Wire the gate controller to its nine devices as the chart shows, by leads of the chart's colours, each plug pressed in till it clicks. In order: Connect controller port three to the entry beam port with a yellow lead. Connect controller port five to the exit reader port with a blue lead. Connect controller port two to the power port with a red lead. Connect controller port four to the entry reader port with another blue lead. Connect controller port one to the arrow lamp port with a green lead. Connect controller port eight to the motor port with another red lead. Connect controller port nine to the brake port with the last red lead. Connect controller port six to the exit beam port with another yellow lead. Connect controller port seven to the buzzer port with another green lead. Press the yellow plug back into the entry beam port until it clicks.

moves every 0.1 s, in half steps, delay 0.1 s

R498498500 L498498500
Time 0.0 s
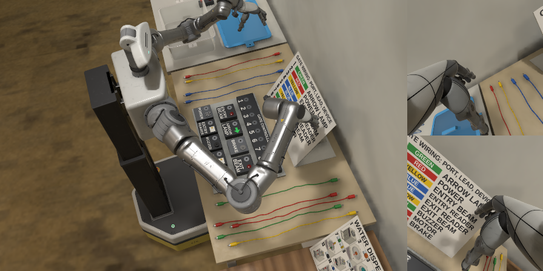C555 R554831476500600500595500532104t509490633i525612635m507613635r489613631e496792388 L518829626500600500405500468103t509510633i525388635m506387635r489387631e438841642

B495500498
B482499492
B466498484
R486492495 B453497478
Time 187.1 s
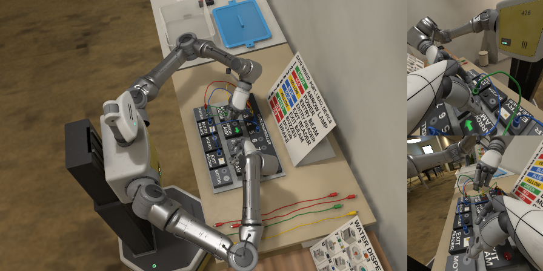C555 R485859467430571512517500599018t516526623i518575624m507547580r489543571e491840353 L482853513453588493509512599001t518461622i519436623m507451568r489453560e442820592

Lt501490496
Lt501490496
L500500498t501490497
L509508506502494502500t501490497
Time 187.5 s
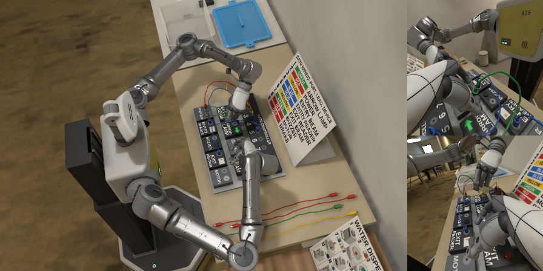C555 R485859467430571512517500599018t516526623i518575624m507547580r489543571e491840353 L482853513453588493509512599001t518461622i519436623m507451568r489453560e442820592

L519516515503486507500t501490497
L522520519506478512500t501490496
L521520517505472515500t501490496
L519520515505470515500t501490496
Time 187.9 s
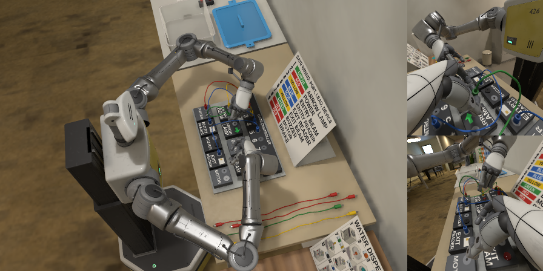C555 R485859467430571512517500599018t516526623i518575624m507547580r489543571e491840353 L485856516449586490499511599001t518461622i519436623m507451568r489453560e442821593

L515522514505470515500t501490497e490500508
L511526513507470516500t501490497e488502510
L510528508507470514500t500490497e488506510
L505530503505470513500t500490496
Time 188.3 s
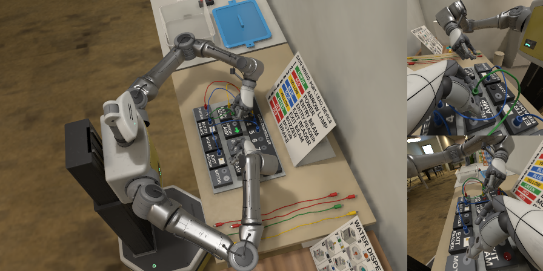C555 R485859467430571512517500599018t516526623i518575624m507547580r489543571e491840353 L489861519442580482477506597001t518461622i519436623m507451568r489453560e439822595

L502532502505470513500t500488496i502511495
L500538502504476511500t500487496i502512494
L498544500503484507500t500487496
L498542498501492504500t500487496
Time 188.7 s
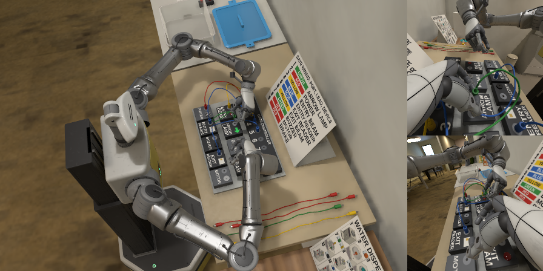C555 R485859467430571512517500599018t516526623i518575624m507547580r489543571e491840353 L490869519439574472456499590001t518461622i519436623m507451568r489453560e435825597

L498534500t500487495
L497520505t501487495i502513494
L495508511t501487495
L495500513t501487495
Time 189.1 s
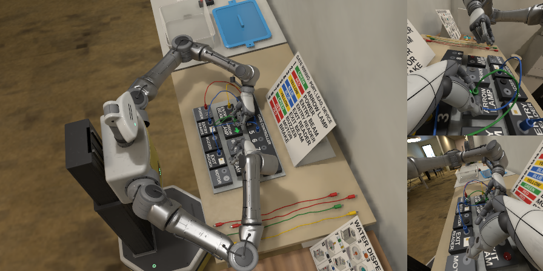C555 R485859467430571512517500599018t516526623i518575624m507547580r489543571e491840353 L490875520439573470454498589001t518461622i519436623m507451568r489453560e434827598

L496498509t501487495
L497498505t501487495
Lt501487495
Lt501487495
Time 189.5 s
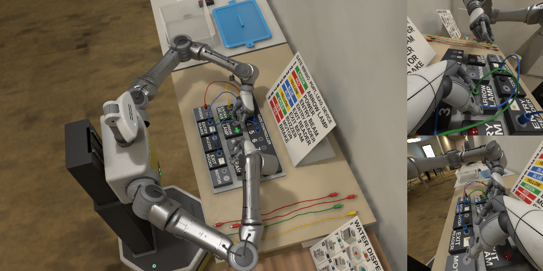C555 R485859467430571512517500599018t516526623i518575624m507547580r489543571e491840353 L489875523439573470454498589001t518461622i519436623m507451568r489453560e433827598

Lt501487496
Lt501487496
Lt501487495
L498498498495500497500t501487495
L497500495491500494500t501486495
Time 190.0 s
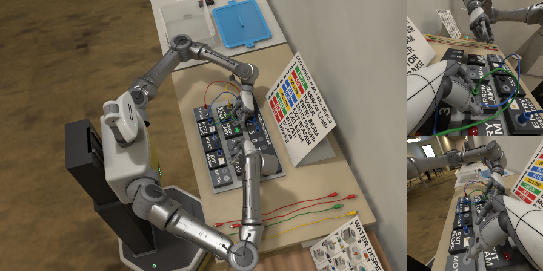C555 R485859467430571512517500599018t516526623i518575624m507547580r489543571e491840353 L489875523439573470455498589001t518461622i519436624m507451568r489453560e432828599

L497506497t501486495
L498510498t501486495
L498510498t501486495i503514493
L498510498t501486495e507502495
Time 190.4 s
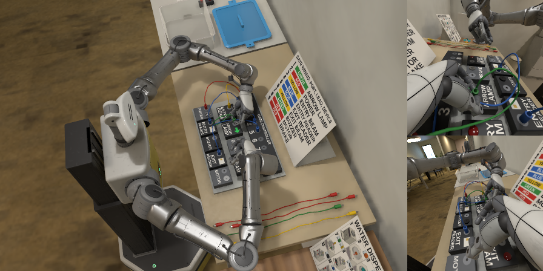C555 R485859467430571512517500599018t516526623i518575624m507547580r489543571e491840353 L489877522441574468455503589001t518461622i519436624m507451568r489453560e432829599

Lt501485494i503515492
Lt502483493i503517491
Lt502481492i503519490
Lt502478491i503521488
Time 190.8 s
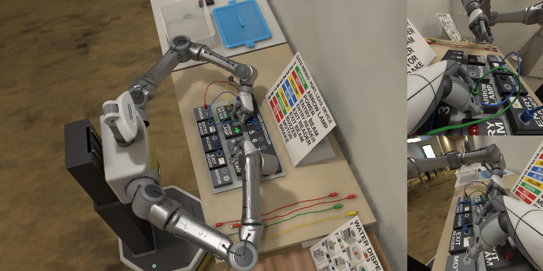C555 R485859467430571512517500599018t516526623i518575624m507547580r489543571e491840353 L489878522441574468454503589001t518461622i521436624m507451568r489453560e432829599

Lt503476490i502522487
Lt502476490
Lt502476489
Lt503476489
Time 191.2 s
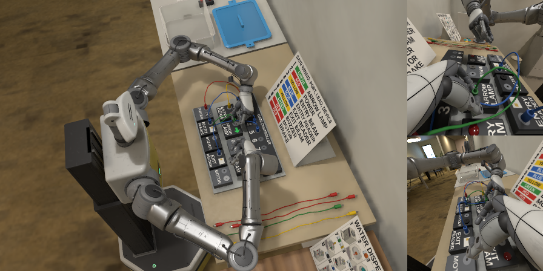C555 R485859467430571512517500599018t516526623i518575624m507547580r489543571e491840353 L489878522441574468454503589001t518461622i519437623m507451568r489453560e432829599

Lt503476489
L499502496t503476489
L498508498t503476489
L498512498t503476489
L498514498t503476489
